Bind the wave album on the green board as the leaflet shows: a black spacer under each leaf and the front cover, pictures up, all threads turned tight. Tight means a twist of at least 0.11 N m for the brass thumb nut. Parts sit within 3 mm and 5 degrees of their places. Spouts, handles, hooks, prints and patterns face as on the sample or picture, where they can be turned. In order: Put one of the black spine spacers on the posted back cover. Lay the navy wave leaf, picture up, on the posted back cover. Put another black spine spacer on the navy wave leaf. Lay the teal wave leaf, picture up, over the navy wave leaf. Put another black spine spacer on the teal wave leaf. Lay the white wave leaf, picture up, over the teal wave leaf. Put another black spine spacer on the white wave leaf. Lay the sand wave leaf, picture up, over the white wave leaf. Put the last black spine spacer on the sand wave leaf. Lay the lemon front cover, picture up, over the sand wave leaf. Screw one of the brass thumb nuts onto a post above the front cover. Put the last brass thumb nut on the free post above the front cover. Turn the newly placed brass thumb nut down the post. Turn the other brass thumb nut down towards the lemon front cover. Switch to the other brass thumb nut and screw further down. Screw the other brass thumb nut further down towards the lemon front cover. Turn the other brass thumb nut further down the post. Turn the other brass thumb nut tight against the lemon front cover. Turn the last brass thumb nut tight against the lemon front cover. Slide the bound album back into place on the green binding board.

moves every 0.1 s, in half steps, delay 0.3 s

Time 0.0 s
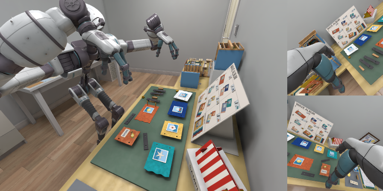C532 R466548374500600499580500439119t521486652i530630654m506630655e353543342 L536567493500600501420499559119t522514652i530370654m506370654e523565610

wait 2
L501500499
L503500497e500494500
L506500494e500486500
L507500493e500486503
L510500493e500484500
L513502493501500499500e499476504
L516500493e499476504
L516502493501498499500e499472504
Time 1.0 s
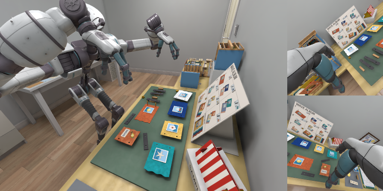C532 R466548374500600499580500439119t521486652i530630654m506630655e353544342 L537567493500600501420499559119t522514652i530370654m506370654e523563610

L517502494e497474506
L521502496500498500500e494470509
L523502497500498500500e494476511
L523502500499496499500e493474507
L523504500e492474511
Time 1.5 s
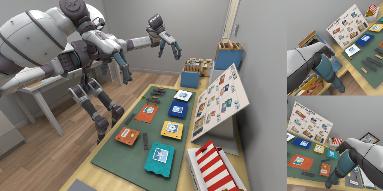C532 R466548374500600499580500439119t521486652i530630654m506630655e353543342 L541568491500600502419499559119t522514652i530370654m506370654e523557611

L523502503499496499500e492478511
L521504504e493482510
L520504503500496500500e494484511
Re500496500 L517504503e494484509
L514502503e494490506
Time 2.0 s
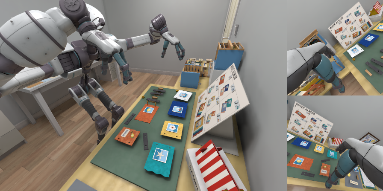C532 R466549374500600499580500439119t521486652i530630654m506630655e353544342 L547569491500600502417499556119t522514652i530370654m506370654e521551613

Re500500500 L511502503499498501500e494492509
L509500503
hold
L501502501
hold
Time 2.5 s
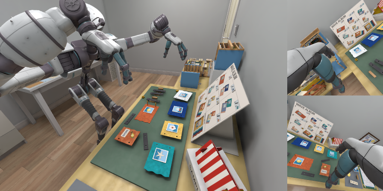C532 R466548374500600499580500439119t521486652i530630654m506630655e353543342 L551569492500600501416499555119t522514652i530370654m506370654e520548615

hold
R501500493t500501500i500499500m500499500 L493506496499498499500t500499500i500501500m500501500
R501500482t500504501i500496501m500496500 L487514490t500496501i500504501m500504500
R501504465t500507501i500493501m500493500 L476528479500496500500t500493501i500507501m500508500
R504508450t500509501i500491501m500490500 L464540468500494500500t500491501i500509501m500510500
R505514441t500510500i500490500m500489500 L449554455500492500500t500490500i500510500m500511500e525500463
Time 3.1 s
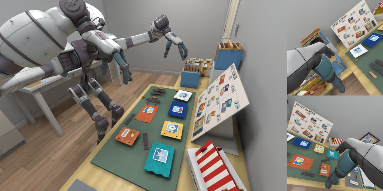C532 R466548374500600499580500439119t521487652i530629654m506630655e353543342 L551570492500600501416499554119t522513652i530371654m506370654e520547615

R505518441t500510500i500490500m500489500 L440566447500490500500t500490500i500510500m500510500e529500453
R504518448t500511500i500490500m500489500 L433574442500488500500t500490500i500510500m500511500
R503514460t500505500i500498500m500498500 L430576440499488499500t500495500i500502500m500502500
R501512473t500516500i500491500m500495500 L430574442499490499500t500484500i500509500m500505500
R501508484t500502500i500499500m500498500 L436568445500490500500t500498500i500501500m500502500
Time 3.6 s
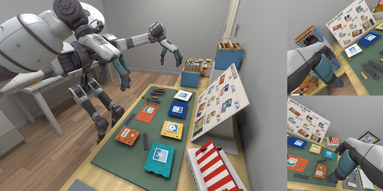C532 R467551362499600500580501440094t522500653i530615655m506616654e349547342 L541581483500600500413500549095t522500653i530385655m506384654e524548608

R501504493t500503500i500499500 L446560452500490500500t500496500i500502500e534512421
R500502497500498500500t500495500i500501500m500499500 L453552459500492500500t500504500m500501500e528512432
Rm500499500 L462540468499494501500m500501500e520512443
L469532475499496501500e514514452
L480520483e508506469
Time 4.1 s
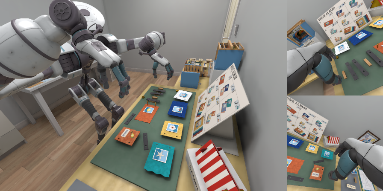C532 R468553355499600500580500440077t521511653i530608655m506609654e347548342 L525599469501600500408500540077t522489653i530392655m506391654e535552588

L487514490500498500500
hold
hold
L500500500
hold
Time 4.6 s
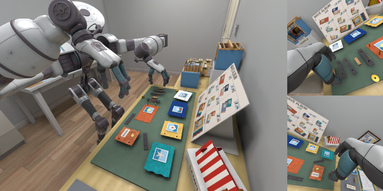C532 R468553355499600500580500440079t521508653i530608655m506608655e347548342 L518606463501600500407501536079t522491653i530392655m506392654e538554578

hold
L506506497
L510514493
L516526490
L516532490
L513534493
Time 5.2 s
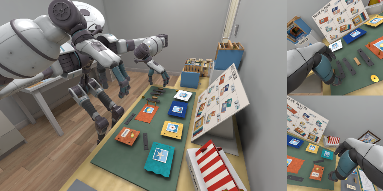C532 R468553355499600500580500440079t521508653i530608655m506608655e347548342 L519607462501600500407501536079t522491653i530392655m506392654e538555577

L506530497
L501526499
L499522499
L499516499
L500510500
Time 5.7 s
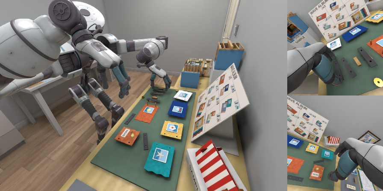C532 R468553355499600500580500440079t521508653i530608655m506608655e347548342 L522615461500600500407500536079t522491653i530392655m506392654e538559577

hold
Lt500501500
hold
Li500501499
hold
L500506500
L500504500
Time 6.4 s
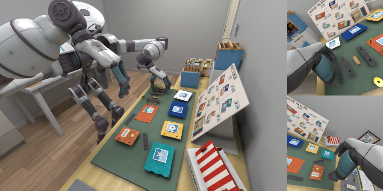C532 R468553355499600500580500440079t521508653i530608655m506608655e347548342 L521617460500600500407500536079t521492653i530392654m506392654e538560577

hold
Li500500501
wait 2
Lt500497500m500503500
Lt500493500m500507500
Lt500490500m500510500
Lt500488500m500499500
Lt500488500i500499500
Lt501488500
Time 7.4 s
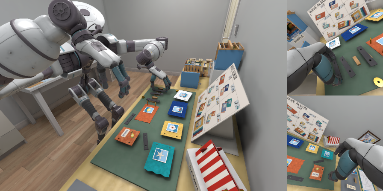C532 R468553355499600500580500440079t521508653i530608655m506608655e347548342 L521617460500600500407500536077t521491653i530392655m506394655e538560577

hold
Lt501500500i500502500m500502500
Lt501498500i500506500m500504500
Lt501497500i500505500m500503500
L500504500t501495500i500505500m500502500
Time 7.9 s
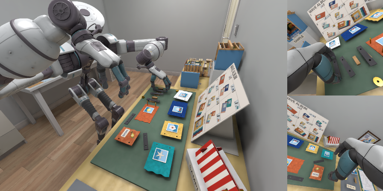C532 R468553355500600500580500440079t521508653i530608655m506608655e347548342 L521617460500600500407500536072t520484653i530389655m506393655e538560577

L500500500m500502500
L500494500e501490501
L500484500i500505501
L501474501t501494499i500505500m500502499
L499468501t501494500i500505500m500504500
L499470501t500502500i500500499m500501500
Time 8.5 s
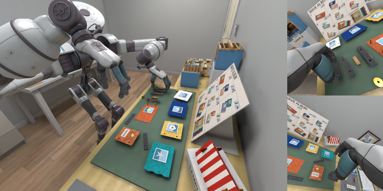C532 R468553355499600500580500440079t521508653i530608655m506608655e347548342 L521617460500600500407500536067t521483653i530393655m506397655e538560577

L500480500t500500501i500501500m500503500
Lt500498500i500504500m500505500
Lt500497500i500509500
L500500500i500505500m500505500
Lt500499500i500505500m500504500
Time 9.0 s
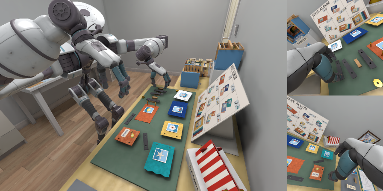C532 R468553355499600500580500440079t521508653i530608655m506608655e347548342 L521610460501600500407501536060t521479653i530397654m506400654e538557577

Li500501500m500501500
Lt500495499i500504500m500501500
Lt500503500i500499500m500498500
L499494504500504500500t500508500i500495500m500495500
L499488510500508500500t500512500i500491500m500491500
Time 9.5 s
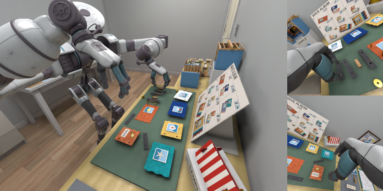C532 R468553355499600500580500440079t521508653i530608655m506608655e347548342 L521610460501600500407500536049t521476653i530406655m506407654e538557577

L499486513500508500500t500512500i500490500m500489500
L497488511501508501500t500510500i500491500m500490500
Li500494500
hold
hold
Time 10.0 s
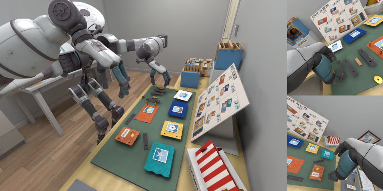C532 R468553355499600500580500440079t521508653i530608655m506608655e347548342 L521608462501600500408501540070t521487653i530397655m506397654e538556580

L501500501
hold
hold
L503506494
L506514489
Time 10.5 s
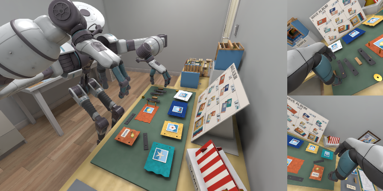C532 R468553355499600500580500440079t521508653i530608655m506608655e347548342 L521607463500600501409500542078t521491653i530393655m506392654e537555581

L508524483
L508530483497500500500
L507532487
L503530494
L501526499e500506500
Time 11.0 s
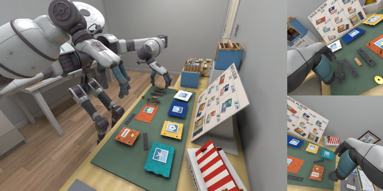C532 R468553355499600500580500440079t521508653i530608655m506608655e347548342 L522611460500600501409500542078t521491653i530393655m506392654e538557579

L500522500
L500514500
L500510500
hold
hold
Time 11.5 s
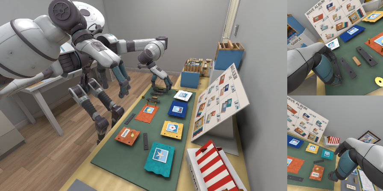C532 R468553355499600500580500440079t521508653i530608655m506608655e347548342 L523617459500600500409500542078t521491653i530393655m506392654e538560579

hold
L500506500
L500504500
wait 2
Lt501495500m500503500
Lt500491500m500507500
Lt500488500m500510500
Lt501487500m500499500
Lt501487500
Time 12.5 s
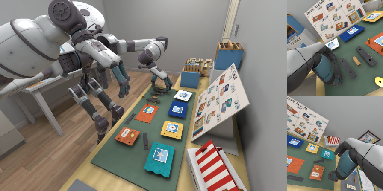C532 R468553355499600500580500440079t521508653i530608655m506608655e347548342 L523617459500600500409500542077t521491653i530393655m506393654e538560578

Lt501500500m500501500
Lt501496500i500504500m500506500
Lt502491499i500507500m500508499
Lt502487499i500508500m500505499
Li499508500m500504499
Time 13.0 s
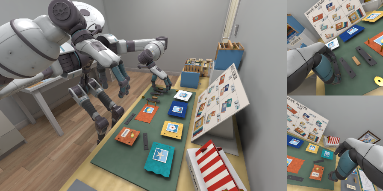C532 R468553355500600500580500440079t521508653i530608655m506608655e347548342 L523617459500600500409500542072t520486653i530391655m506397655e538560578

Lt501489500i500507500m500504500
hold
hold
Li499507500
hold
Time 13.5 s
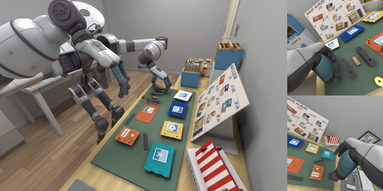C532 R468553355500600500580500440079t521508653i530608655m506608655e347548342 L523617459500600500409500542061t521482653i530395655m506406654e538560578

L503504500
L503500500
L503494500
L501486501
L500474500
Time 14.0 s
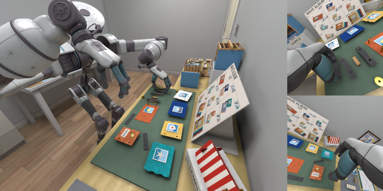C532 R468553355499600500580500440079t521508653i530608655m506608655e347548342 L523617459499600500409500542061t521482653i530396655m506407654e538560578

L499466501
L500468500
L500478500
L500486500
L500494500
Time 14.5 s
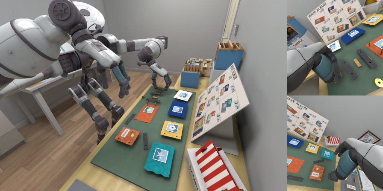C532 R468553355499600500580500440079t521508653i530608655m506608655e347548342 L523611459500600499409500542060t521481653i530395655m506407654e538558579

hold
hold
L497498494
L493494487e504490482
L487488476
L480484463500498500500
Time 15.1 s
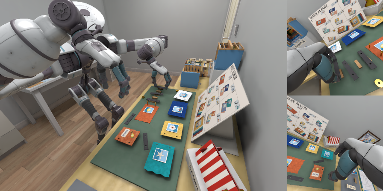C532 R468553355499600500580500440079t521508653i530608655m506608655e347548342 L523609459500600499409500542060t521481653i530395655m506407654e538557579

L470484448500496500500
L464486434500494500500e516492401
L459492425500494500500e512486388
L457496424501494501500
L459500428500494500500
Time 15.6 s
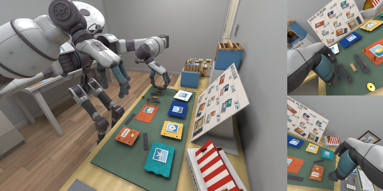C532 R468553355499600500580500440079t521508653i530608655m506608655e347548342 L519606452500600499408500540060t521481653i530395655m506407654e540555568

L464504437500494500500
L471506446
L476508453500496500500e495500436
L479510465e495498451
L483508472
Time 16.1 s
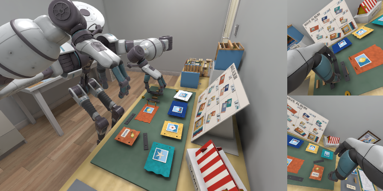C532 R468553355499600500580500440079t521508653i530608655m506608655e347548342 L510605434500600500406500535060t521481653i530395655m506407654e542554541

L490504482499498499500
L494502489
hold
hold
L500500500
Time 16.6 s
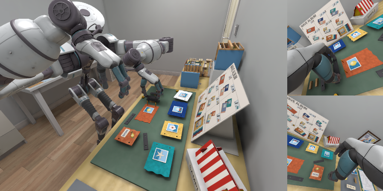C532 R468553355499600500580500440079t521508653i530608655m506608655e347548342 L505607425500600500406500533060t521481653i530395655m506407654e541555529

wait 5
L499502493501500501500
L496504487
L493504482
L494504480
L496504482
